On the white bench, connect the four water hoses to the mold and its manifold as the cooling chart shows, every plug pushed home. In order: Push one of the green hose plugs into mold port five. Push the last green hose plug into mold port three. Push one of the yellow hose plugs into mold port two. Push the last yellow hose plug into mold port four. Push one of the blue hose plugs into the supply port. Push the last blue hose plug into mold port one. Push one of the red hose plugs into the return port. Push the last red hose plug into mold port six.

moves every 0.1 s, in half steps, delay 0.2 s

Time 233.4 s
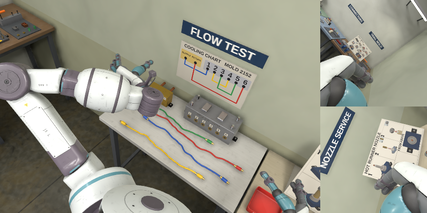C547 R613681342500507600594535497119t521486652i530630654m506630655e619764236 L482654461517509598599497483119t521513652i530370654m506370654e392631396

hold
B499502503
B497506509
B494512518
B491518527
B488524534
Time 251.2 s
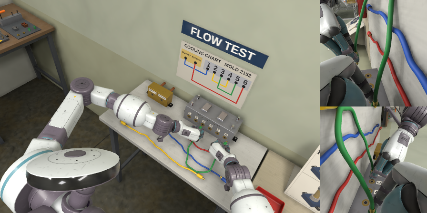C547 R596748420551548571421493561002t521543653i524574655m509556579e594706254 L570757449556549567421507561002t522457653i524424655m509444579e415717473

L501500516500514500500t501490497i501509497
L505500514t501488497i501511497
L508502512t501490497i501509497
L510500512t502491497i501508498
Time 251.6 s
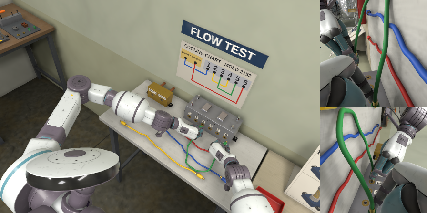C547 R596748420551548571421493561002t521543653i524574655m509556579e594706254 L570757451562549561427507568002t522456653i524425655m509444579e412714474

hold
Lt501490497i501509498
Lt501488497i502511497
Lt500490497i501509497
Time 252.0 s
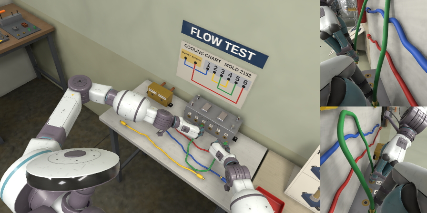C547 R596748420551548571421493561002t521543653i524574655m509556579e594706254 L572757453562549561427507568002t522456653i524424655m509444579e413713474

Lt501486496i502513496
L504502506t502477492i504522492m500501501
L508502512t504468487i506531487
L511502516t504465484i507535484
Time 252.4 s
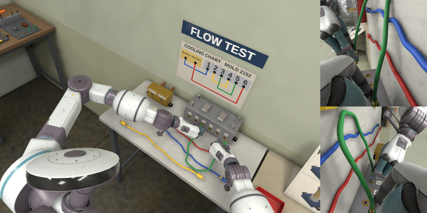C547 R596748420551548571421493561002t521543653i524574655m509556579e594706254 L572757453562549561427507568001t522456653i524425655m509444579e413713474

L513502518t504464483i507536483m500499500
L515504517m500499499
L517504521
L517504523e510494498
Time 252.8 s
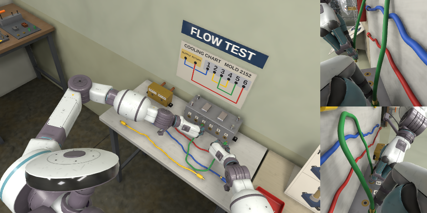C547 R596748420551548571421493561002t521543653i524574655m509556579e594706254 L573757454562549561427507568000t522454652i524425655m509444579e414713474

L517504523e510494498
L515504517e504496500
Le506500500
L510504512
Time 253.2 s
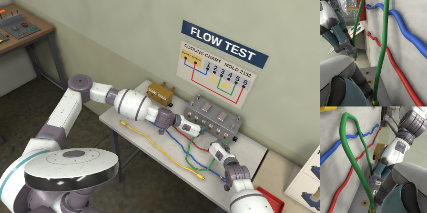C547 R596748420551548571421493561002t521543653i524574655m509556579e594705254 L573757455562549561427507568000t522454652i524425654m509444579e414712474

L506502506
L502502500
L498500496
L498500496
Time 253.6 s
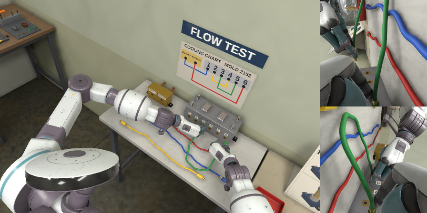C547 R596748420551548571421493561002t521543653i524574655m509556579e594705254 L573757455562549561427507568000t522455652i524425655m509444579e414713474

hold
hold
Lt502481493i503519493
L502500498t501500500i500501500
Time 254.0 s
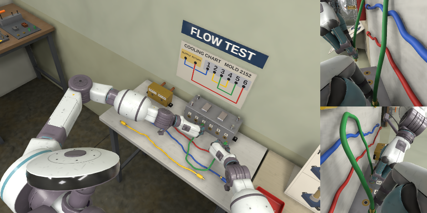C547 R596748420551548571421493561002t521543653i524574655m509556579e594705254 L573757455562549562427507568000t521455652i524425655m509444579e414713474

L502498498t500501500i500499500
L500494498
L496482492t500499500i500499500
L487466486t500500499i500499500
L475454481498492500500t500504500i499495500m500500501e488472500
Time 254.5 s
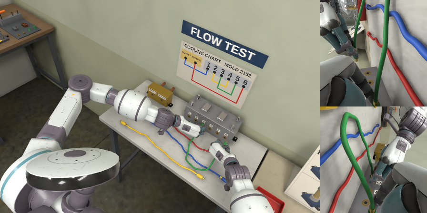C547 R596748420551548571421493561002t521543653i524574655m509556579e594705254 L573756454562549561427507568003t521457653i524424655m509444579e413712474

L463452479496482502500t500508500m500500502
L457462486494472502500m500502509
R498500502 L458476492492466502500i500499500m500501506
R486500513 L458484496492462504500m500501509
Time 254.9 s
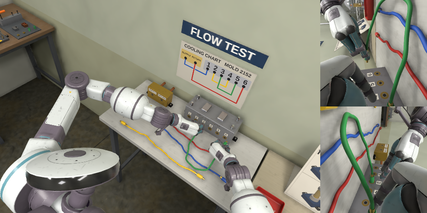C547 R596748420551548572421493561002t521543653i524574655m509556579e594705254 L565746450554551567420508559011t521463653i523419655m509445581e411708474

R469500523 L458484496492462504500m500500506e514484497
R449504538 L458484496492462504500m500500506
R442508548 L456484496492462504500
R458524546t502510497i501491498 L458484498492462504500t500500501
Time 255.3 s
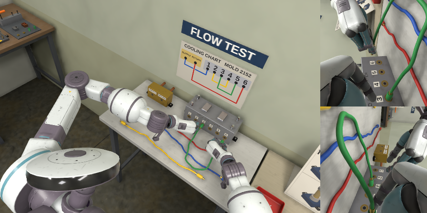C547 R592749424551548571421493561002t521543653i524574655m509556579e594705257 L556743450536556575408509538012t521464653i523419655m509446590e412707474

R483538537 L460484500492462504500m500500501
R505534528t501512496i501489497 L462484496492464504500e528476493
R515520521t501510497i501491497 L466486495494468504500
R510504512 L472490497496476504500
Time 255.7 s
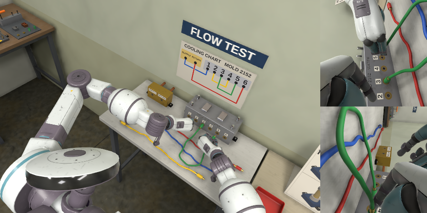C547 R585755434551548571421493561002t521543653i524574655m509555579e598711269 L545739450511562578401508508012t521465654i523419655m509446592e417702473

R502500504t501509497i501492497 L482494499496484504500
Ri501492498 L492498500498490502500
hold
hold
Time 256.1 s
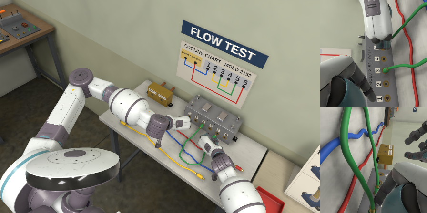C547 R586756435551548571421493561002t521543653i524574655m509555579e598711270 L540738449500564577400506495012t521464654i523419655m509446593e419701472

hold
R500502502498494500500
R504502506498490500500
R504502508500488502500t502510497i502491497e501448516
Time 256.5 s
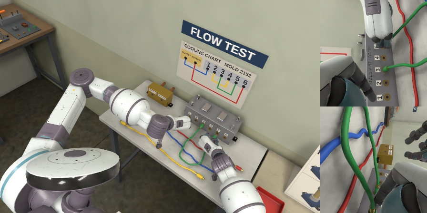C547 R586756435550548572420493560002t520543653i524574655m509555579e598709271 L540738449500564577400506494012t521464654i523419655m509446593e420701472

R508502508500490502500t502509498
R512500510t502510497
R510498510500500500500e502496510
R510502510t501510497i500493498e504516506
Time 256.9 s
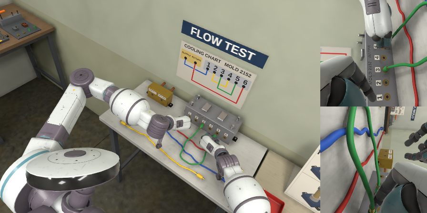C547 R588756437545548575416493554002t521542653i525574655m509555579e598699274 L540738449500564577400506494012t521464654i523419655m509446593e420700472

R510500510e504516506
R506498508e502510504 L500498500
Ri501491497e502502502
Rt502512497i502489497
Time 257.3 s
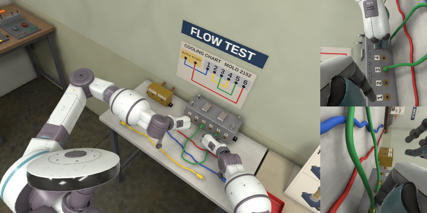C547 R589756439545549575416493554002t521543653i524574655m509555579e598701275 L540738449500564577400506494012t521464654i523419655m509446593e420701472

Rt502514496i502487496
Rt502516495i503485495
Rt502518494i503483494
Rt503523492i504478492
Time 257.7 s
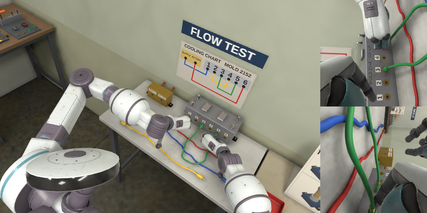C547 R589756439545549575416493554001t521543653i524574655m509555579e598701275 L540738449500564577400506494012t521464654i523419655m509446593e420701472

R504500506t504535485i506467485
R508502510t505537483i506464483
R511502516
R513504518
